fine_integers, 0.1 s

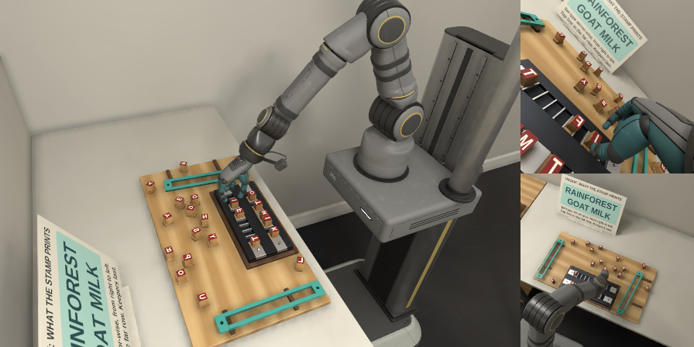R 469 -51 65, -2 0 -100, 100 -3 -2, 16, tips 13 20 104, 13 59 105, 5 36 62. Base. Camera 732 646 754, -34 -70 -63, -92 40 5
46870,-5143,6550,-22517,-21765,187,1556,1262,1953,10436,1257,5903,10538,550,3634,6196,0,0,0

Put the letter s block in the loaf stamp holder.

50062,-3843,8105,-21361,-22950,134,1578,1242,1949,10436,1243,5867,10537,546,3651,6160,4,8,2
